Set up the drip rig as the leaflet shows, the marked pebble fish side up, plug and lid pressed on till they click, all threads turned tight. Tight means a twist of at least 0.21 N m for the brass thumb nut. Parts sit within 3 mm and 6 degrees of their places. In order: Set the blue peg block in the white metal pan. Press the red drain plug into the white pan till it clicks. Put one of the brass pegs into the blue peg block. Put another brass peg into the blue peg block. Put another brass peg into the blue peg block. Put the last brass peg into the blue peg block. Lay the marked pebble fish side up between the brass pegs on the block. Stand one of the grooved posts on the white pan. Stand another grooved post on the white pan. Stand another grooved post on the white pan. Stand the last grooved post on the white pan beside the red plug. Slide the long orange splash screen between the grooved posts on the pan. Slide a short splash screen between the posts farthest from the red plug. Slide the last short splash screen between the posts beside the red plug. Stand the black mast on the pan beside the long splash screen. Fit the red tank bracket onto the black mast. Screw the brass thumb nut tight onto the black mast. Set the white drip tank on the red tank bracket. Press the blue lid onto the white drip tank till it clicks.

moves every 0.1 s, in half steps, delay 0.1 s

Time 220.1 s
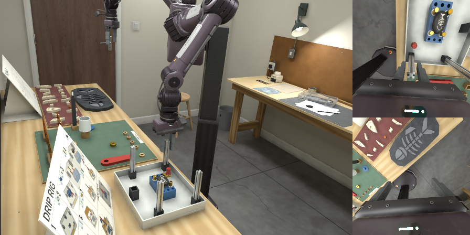C523 R410569678500600500511500599110e474485717 L503636496500600499413500451030e540502503

L493436503500500500490
L471442503
L447454503
L421470503
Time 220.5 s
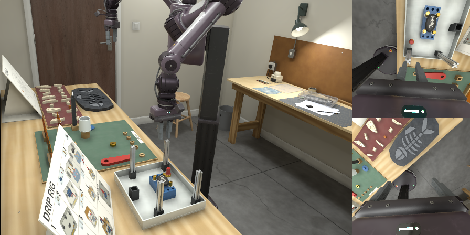C523 R411569679500600500511500599110e474485717 L496624496500600499413500451020e542497507

L405484501
L399494501e446542453
L399498503e438548455
L399500503e428550459
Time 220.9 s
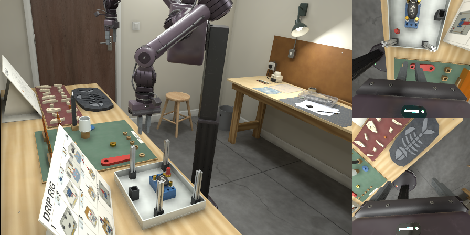C523 R410569678500600500511500599110e474484717 L474622496500600500413500451020e531504498

L402502504e426550464
L399502503e424552469
L399502503e418554476
L398502504e419556482
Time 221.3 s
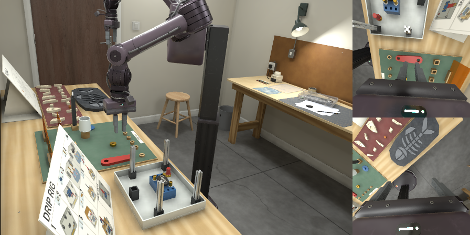C523 R410569679500600500511500599110e474484717 L451623496500600500413500451020e514515491

L399502503500502500500
L399502503
L401502503
L401500503
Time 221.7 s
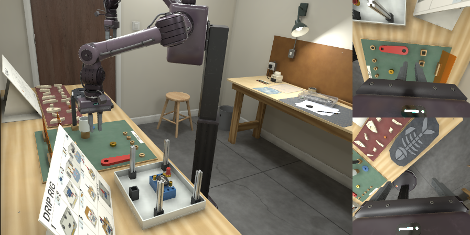C523 R410569678500600500511500599110e474484717 L428624496501600500412501452020e496528490

L400500505
L400502505
L401506503499500503500
L403512502
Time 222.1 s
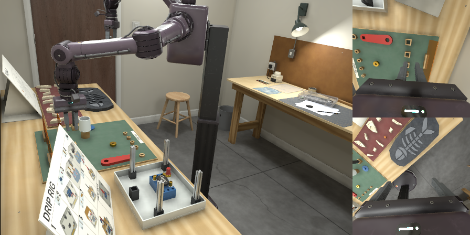C523 R410569678500600500511500599110e474484717 L405625497500600501412501452020e477539496

L409518501e402528561
L432528503e416520559
L453532502e435514551
L478528499e459512537
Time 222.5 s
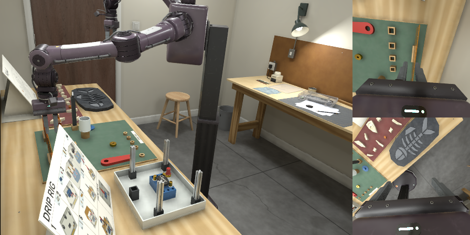C523 R410569679500600500511500599110e474484717 L389632497501600501412501452020e460544508

L493518499
L504510498
hold
hold
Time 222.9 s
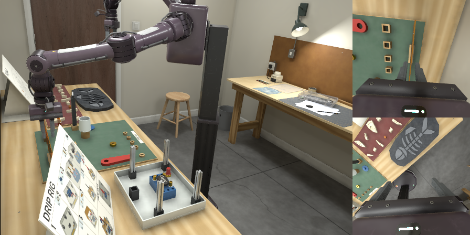C523 R410569678500600500511500599110e474484717 L388634497500600500412500452020e458545510

hold
L504518505
L504540505
L503556503
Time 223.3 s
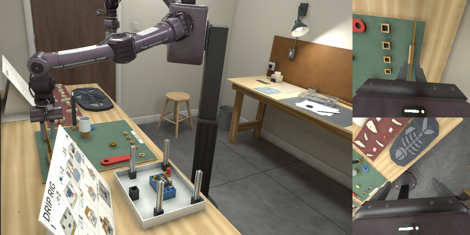C523 R410569679500600500511500599110e474484717 L388639497500600500412500452020e457547511

L503560503500502500500
L503546503
L503528503
L503510503
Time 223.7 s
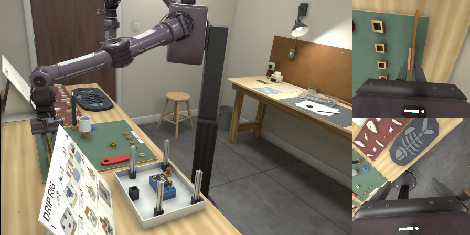C523 R410569678500600500511500599110e474484717 L387650497500600500412500453020e453552517

hold
L506496504
L506496504500500500480
hold
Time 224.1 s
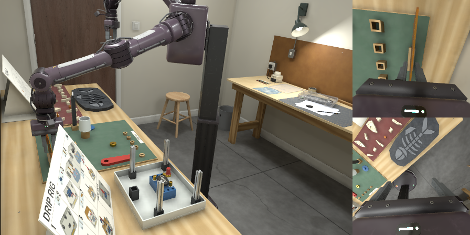C523 R410569678500600500511500599110e474484717 L388650497500600500412500453020e453552517

hold
hold
hold
hold
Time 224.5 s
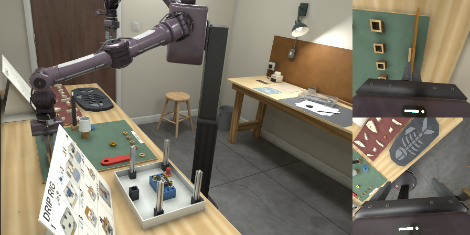C523 R410569678500600500511500599110e474484717 L388650497500600500412500452003e453552517

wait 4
L506496504
hold
hold
L506480504
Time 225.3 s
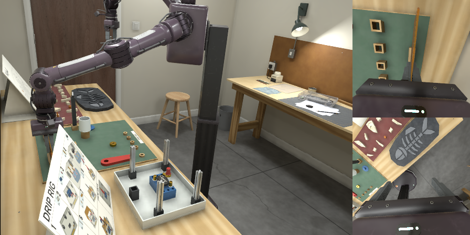C523 R410569678500600500511500599110e474484717 L388650497500600500412500453003e453552517

L504462505
L503444503
L507432501
L520428500
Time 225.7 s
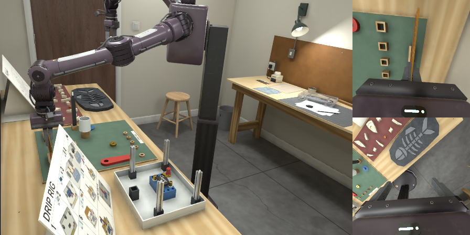C523 R410569678500600500511500599110e474484717 L388639497500600500412500453003e457548511

L536430498
L561438490
L583448485
L596458481
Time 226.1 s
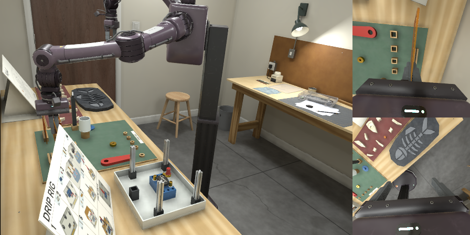C523 R410569678500600500511500599110e474484717 L399626495500600500412500452003e472541499

L603466481
L603472481
L602476479
L600478475
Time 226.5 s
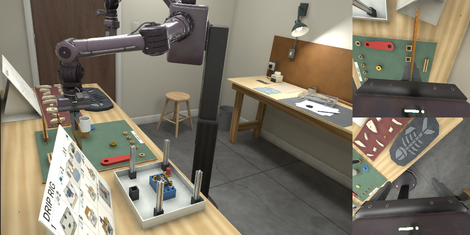C523 R410569678500600500511500599110e474484717 L422620490500600500412500453003e493530491

L601476471
L598476465500498500500e582452498
L598476461
L595476458
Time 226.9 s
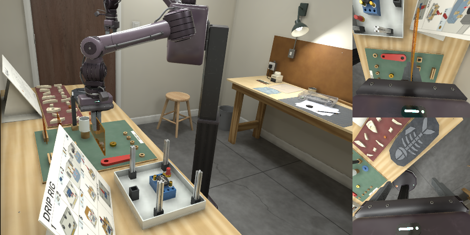C523 R410569678500600500511500599110e474484717 L443615482500600500412500452003e512518491

L594476454
L589476449
L588476446
L586476442
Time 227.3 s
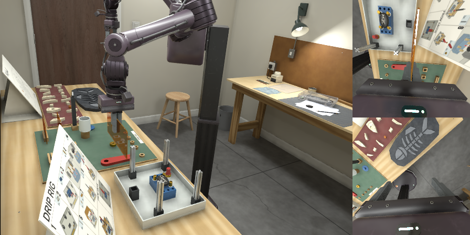C523 R410569678500600500511500599110e474484717 L463611471500600500412500452003e526509495

L586478442500498500500e538478519
L584486443e530486515
L579498445e523490512
L563514458
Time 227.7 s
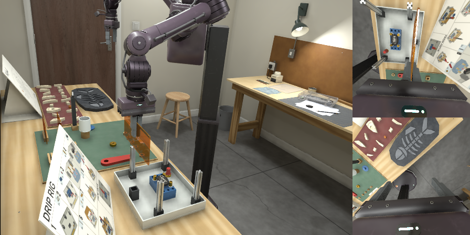C523 R410569678500600500511500599110e474485717 L481608458500600500413500451003e533504499

L543526473
L521526487
L506520498
L503510503
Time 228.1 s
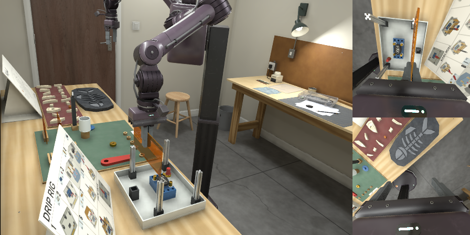C523 R410569678500600500511500599110e474485717 L486614454500600500413500451003e533506499

hold
hold
hold
hold
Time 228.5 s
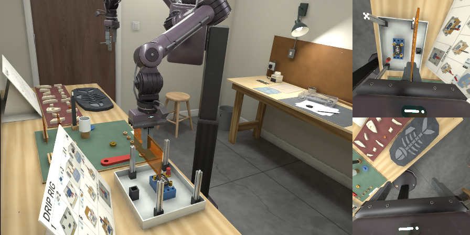C523 R410569679500600500511500599110e474485717 L486614454500600500413500451003e533506499

hold
L500500500
L498500501
hold
L503498501
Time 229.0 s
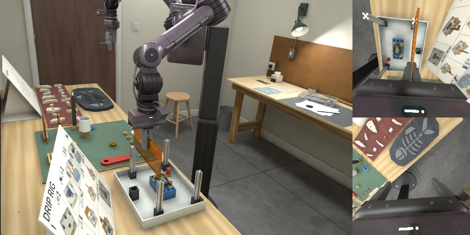C523 R410569678500600500511500599110e474485717 L486615454500600500413500451003e533506498

hold
hold
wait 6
L503498503
L503502503
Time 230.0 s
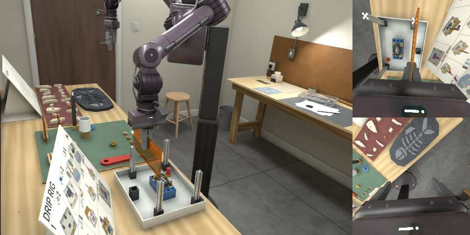C523 R410569678500600500511500599110e474485717 L486615454500600500413500451003e533506498

L502504504
L501504502
L503504501
L503504501
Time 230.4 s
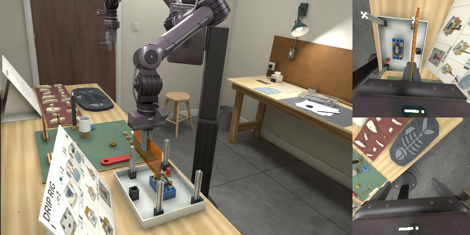C523 R410569678500600500511500599110e474485717 L486616454500600500413500451003e532507498

L502506504
hold
hold
L503498501
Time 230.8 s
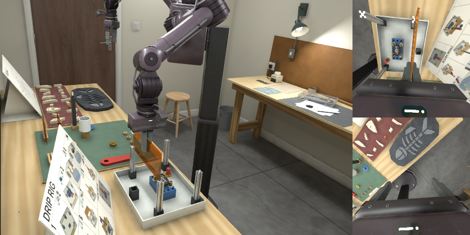C523 R410569678500600500511500599110e474485717 L486617454500600500413500451003e532507498

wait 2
L503514503
L505532502
L503546501
L503554501
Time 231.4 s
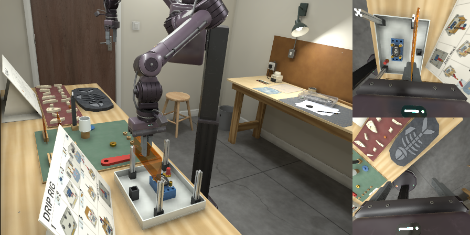C523 R410569679500600500511500599110e474485717 L486624454500600500413500451003e530510496

L503558501
L503556501
L502552504
L503544503
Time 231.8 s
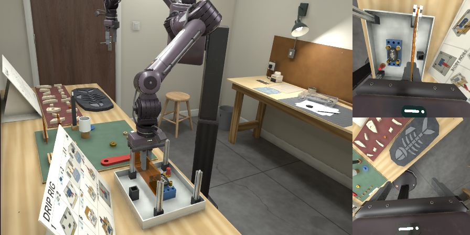C523 R410569678500600500511500599110e474485717 L486637454500600500413500451003e525515493

L503530501e486522493
L503518501500500500518
hold
L503500503
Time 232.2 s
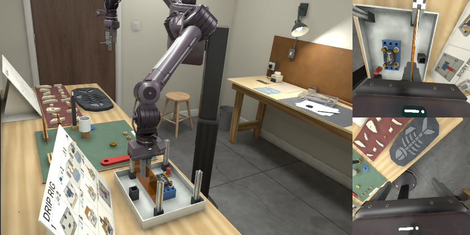C523 R410569678500600500511500599110e474485717 L486642454500600500413500451003e523518492

hold
hold
hold
hold
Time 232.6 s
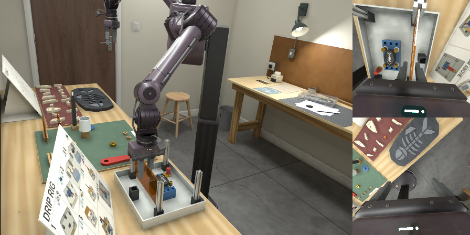C523 R410569678500600500511500599110e474485717 L486642454500600500413500451021e523518492

hold
L503478501
L501456502
L500438504
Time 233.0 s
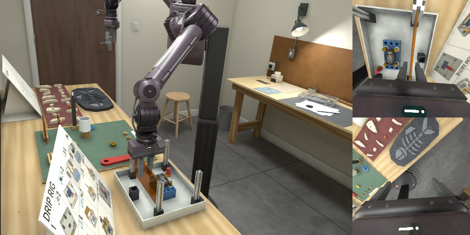C523 R410569678500600500511500599110e474485717 L486638454500600500413500451021e525516493

L492432512
L473440529
L450454547
L435472562e497506497
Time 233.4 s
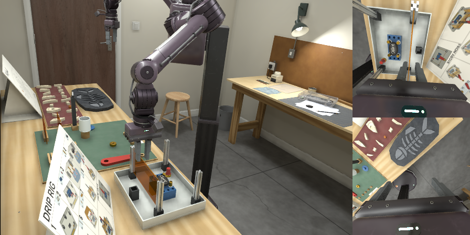C523 R411569679500600500511500599110e474485717 L480625459500600500413500451021e529511495

L425484570
L421492575
L422498576
L422500576
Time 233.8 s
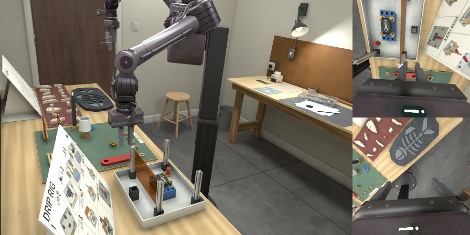C523 R410569678500600500511500599110e474485717 L462623475500600500413500451021e523514493

L421500575
L423500574
L423500574
L422500576
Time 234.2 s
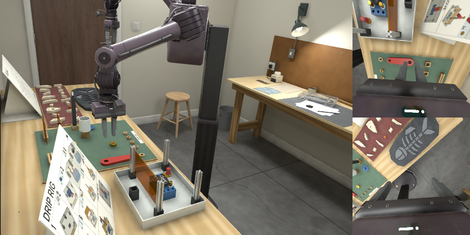C523 R410569678500600500511500599110e474484717 L444624491500600500413500451021e511521490

L422500576
L423500574498502501500
L423500574
L422500576
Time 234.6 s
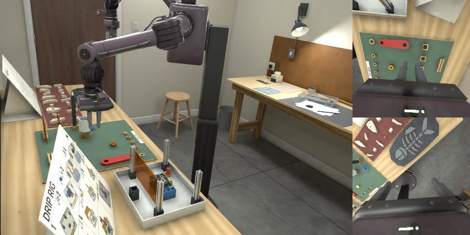C523 R410569678500600500511500599110e474484717 L426624507500600500412500452021e494530491

L421498575
L423498574e407532533
L423500576e409528541
L422498576e406524550
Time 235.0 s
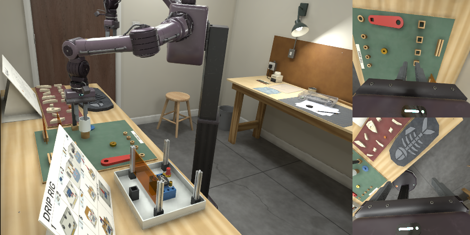C523 R410569678500600500511500599110e474485717 L408624523500600500412500452021e474537497

L425502575e409508556
L423502574e411488561
L423500574e411482572
L424504573e412480585
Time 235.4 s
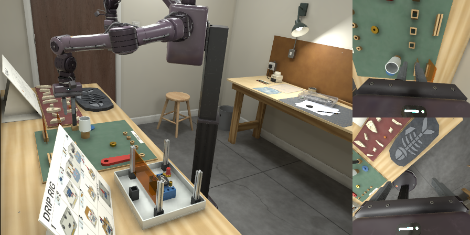C523 R410569679500600500511500599110e474485717 L391625540500600500412500452021e455536510

L428516572e421480592
L443526555e437496583
L460532539e457512568
L481528521
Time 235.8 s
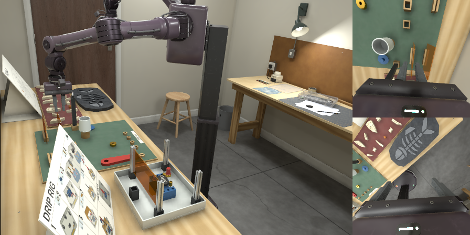C523 R410569679500600500511500599110e474485717 L377631552500600499412500452021e442535527

L495522509
L503512501
hold
hold
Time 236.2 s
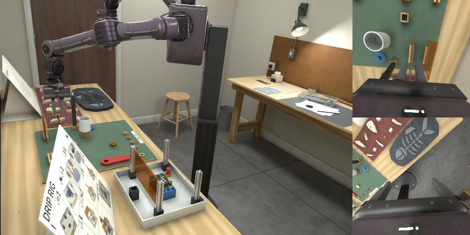C523 R410569678500600500511500599110e475484717 L376634553500600500412500452021e441537529

hold
L503520501
L502542499
L504556500
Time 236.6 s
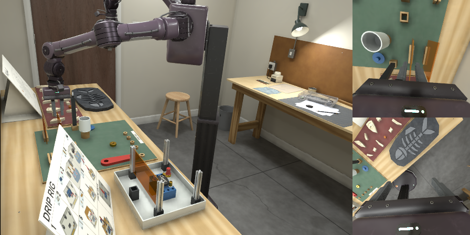C523 R410569679500600500511500599110e474485717 L376639553500600500412500452021e440539531

L504558500
L504548500
L503528501
L503512501
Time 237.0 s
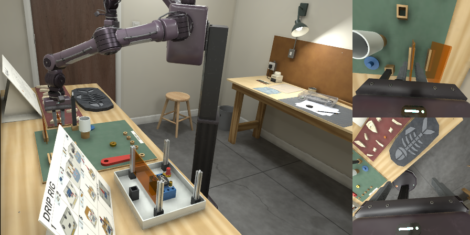C523 R410569679500600500511500599110e474484717 L376649553500600500412500452021e439545535

hold
hold
L504496500500500500479
hold
hold
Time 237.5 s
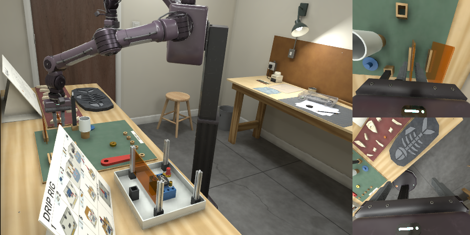C523 R410569679500600500511500599110e474484717 L376650553500600500412500452020e439545535

hold
hold
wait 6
L504496500
hold
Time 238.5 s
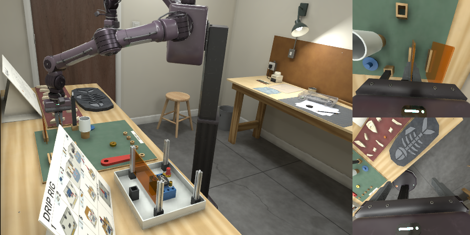C523 R410569679500600500511500599110e474484717 L376650553500600500412500452002e439545535

hold
hold
L504480500
L506462500
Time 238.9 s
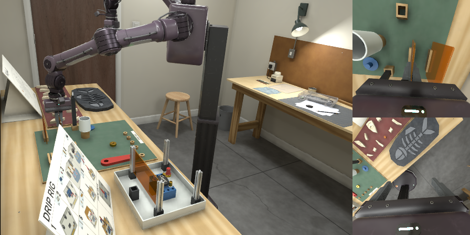C523 R410569679500600500511500599110e474484717 L376648553500600500412500452002e440544534

L511446495
L521440489
L544440475500496500500e523466447
L566446461500492500500e543466428
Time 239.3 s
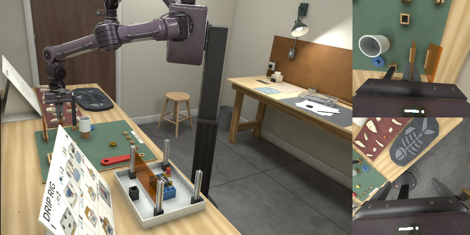C523 R410569679500600500511500599110e475485717 L380636550500600499413499451002e444537524

L581458451500484500500
L586466446500478500500
L590474445501474497500
L590478445501472497500
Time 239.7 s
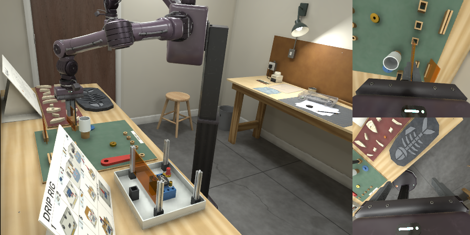C523 R410569678500600500511500599110e474485717 L398629538500600500422500438002e460533506

L590480445499470498500
L590478447500470500500
L590478445500470500500
L591480442499470498500
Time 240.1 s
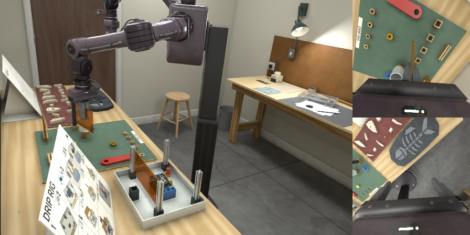C523 R410569678500600500511500599110e474485717 L418624526500600500438500422002e480532494

L589480443499470498500
L586478442500470500500
L585478440500470500500
L585480440500470500500
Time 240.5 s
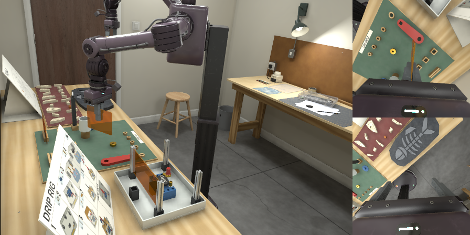C523 R410569678500600500511500599110e474485717 L437620512500600500458500409002e503529490

L585480438500470500500
Re494500496 L584480436500470500500e584466510
L581480435499470498500e572446515
L581478434499470498500e563436521
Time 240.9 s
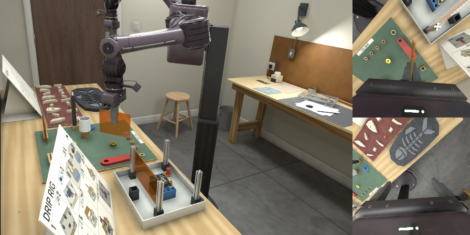C523 R410569678500600500511500599110e474485717 L455616498501600500480500402002e524522492

L580478432500472500500e561442526
L577478431500472500500
L577478431500470500500
L579478430500470500500
